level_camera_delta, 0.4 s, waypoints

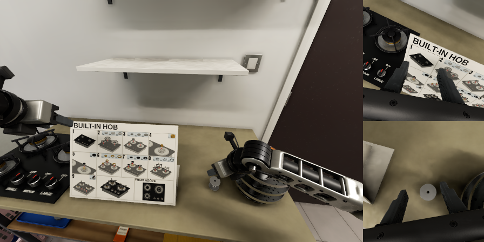R 138 427 339, -23 85 47, 90 0 44, 60. L -365 214 330, -10 71 70, 99 1 14, 53. Base. Camera 540, 0 53 85, 100 0 0

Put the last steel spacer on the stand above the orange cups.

R502574503497505498500 L500500500 B500500500
